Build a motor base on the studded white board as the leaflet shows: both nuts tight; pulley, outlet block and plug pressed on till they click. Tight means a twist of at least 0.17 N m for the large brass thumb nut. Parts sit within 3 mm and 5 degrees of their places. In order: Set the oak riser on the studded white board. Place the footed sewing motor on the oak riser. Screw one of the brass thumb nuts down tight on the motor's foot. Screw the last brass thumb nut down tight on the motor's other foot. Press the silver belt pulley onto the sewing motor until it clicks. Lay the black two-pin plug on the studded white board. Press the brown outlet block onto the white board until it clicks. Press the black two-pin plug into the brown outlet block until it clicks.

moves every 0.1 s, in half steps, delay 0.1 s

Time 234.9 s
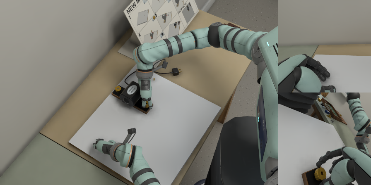C556 R505826461499600499495499400004t499528605i527552605m506537563e571779508 L467831421500578562600502497019t512477604i517445605m503444605e527783331

Rt515511499i493488496
Rt514510498
Ri493488495
Rt513513496
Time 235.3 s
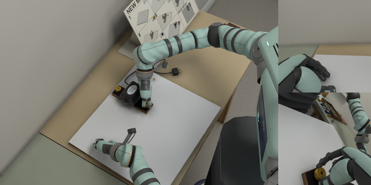C556 R505826461499600499495499400004t503528605i524551605m506537563e571779508 L467831421500578562600502497019t512477604i517445605m503444605e527783331

Rt513514495i494487494
Rt513516494i495486494
Ri495485494
Rt510518493
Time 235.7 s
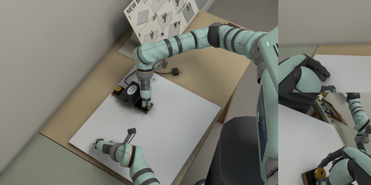C556 R505826461499600499495499400008t508525605i519554606m506537563e571779508 L467831421500578562600502497019t512477604i517445605m504444605e527783331

Rt509519493i498483494
Rt503500500i497501500
Rt502497500i498503500
Rt501496499i498505499
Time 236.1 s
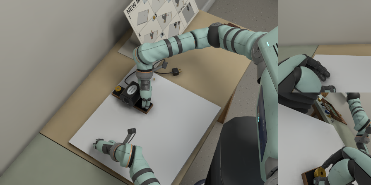C556 R505826461499600499495499400010t513524605i514556606m506537563e571779508 L467831421500578562600502497019t512477604i517445605m504444605e527783331

Rt498497499i501503499
Rt492499500i507501500 Lm495481505
Rt486503500i512497500
Rt486507500i513494500
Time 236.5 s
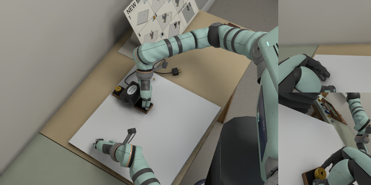C556 R505826461499600499495499400015t509521605i517560605m506537563e571779508 L467831421500578562600502497019t512477604i517445605m503444605e527783331

Rt492508500i508492500
Rt502511500i500490499
Rt510515498i493485496
Rt513516496i491484494
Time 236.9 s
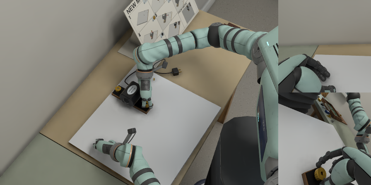C556 R505826461499600499495499400002t500529605i526550605m506537563e571779508 L467831421500578562600502497019t512477604i517445605m503444605e527783331

Rt515510498i494488496
Ri494488495
Rt514511497
Rt513513496i493487494
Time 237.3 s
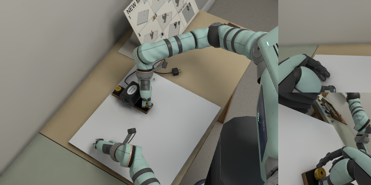C556 R505826461499600499495499400003t503528605i524551605m506537563e571779508 L467831421500578562600502497019t512477604i517445605m503444605e527783331

Rt513515495
Rt513516494i495485494
Rt511518493i497484494
Ri498483494
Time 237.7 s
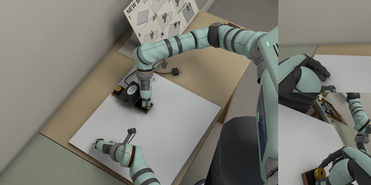C556 R505826461499600499495499400009t510525605i517555606m506537563e571779508 L467831421500578562600502497019t512477604i517445605m503444605e527783331

Rt508519493
Rt502499500i497502500
Rt501496500i498505500
Lm496480505
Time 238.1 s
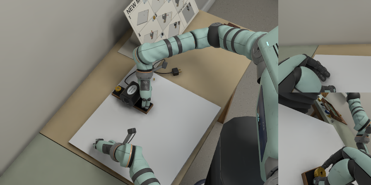C556 R505826461499600499495499400011t513523605i513557606m506537563e571779508 L467831421500578562600502497019t512477604i517445605m503444605e527783331

Rt495498499i505502499
Rt489501499i511499499
Rt485505500i514495500
Rt489507500i510493500
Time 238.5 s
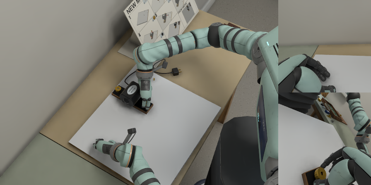C556 R505826461499600499495499400014t509521604i518559605m506537563e571779508 L467831421500578562600502497019t512477604i517445605m503444605e527783331

Rt498510500i503491500
Rt507514498i495487497
Rt512516497i491484495
R498500499t515510499i493488496
